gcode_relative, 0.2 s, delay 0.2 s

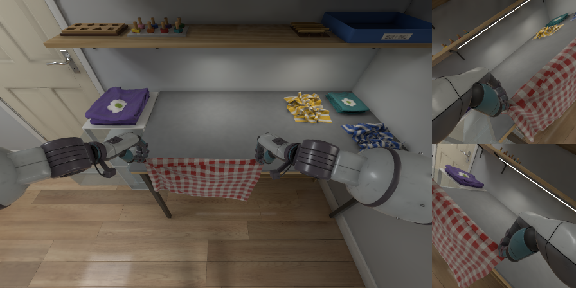R 551 -173 965, 19 7 -98, 93 30 21, 0, tips 21 49 154, 30 60 154, 11 62 155. L 554 290 966, 19 -8 -98, -93 31 -20, 0, tips 25 -57 152, 30 -75 153, 6 -64 154. Base. Head 0 49. Camera 161 0 1494, 66 0 -75, 0 -100 0

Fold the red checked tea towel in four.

T1 G91 G1 X0.7 Y-0.1 Z-0.6
